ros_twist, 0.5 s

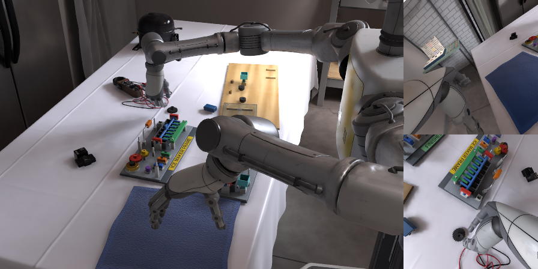R 692 -462 60, -15 -60 -78, 18 76 -62, 8, tips 16 33 135, 17 68 135, 7 47 80, -11 43 71. L 454 359 256, 0 0 -100, -100 0 0, 104, tips 9 10 133, 25 -112 135, 6 -113 135, -11 -113 131. Base. Camera 327 1006 875, 13 -83 -54, -99 -15 -1

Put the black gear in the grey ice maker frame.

right_twist: {linear: {x: -0.015, y: -0.022, z: 0.003}, angular: {x: 0.48, y: -0.20, z: -0.49}}
right_gripper: {position: 0.008}
right_thumb: {thumb_x: 0.000, thumb_y: 0.000, thumb_z: 0.000}
right_index: {index_x: 0.000, index_y: 0.000, index_z: 0.000}
right_middle: {middle_x: 0.000, middle_y: 0.000, middle_z: 0.000}
right_ring: {ring_x: 0.000, ring_y: 0.000, ring_z: 0.000}
left_twist: {linear: {x: 0.000, y: 0.000, z: 0.000}, angular: {x: 0.00, y: 0.00, z: 0.00}}
left_gripper: {position: 0.104}
left_thumb: {thumb_x: 0.000, thumb_y: 0.000, thumb_z: 0.000}
left_index: {index_x: 0.000, index_y: 0.000, index_z: 0.000}
left_middle: {middle_x: 0.000, middle_y: 0.000, middle_z: 0.000}
left_ring: {ring_x: 0.000, ring_y: 0.000, ring_z: 0.000}
cmd_vel: {linear: {x: 0.000, y: 0.000}, angular: {z: 0.000}}
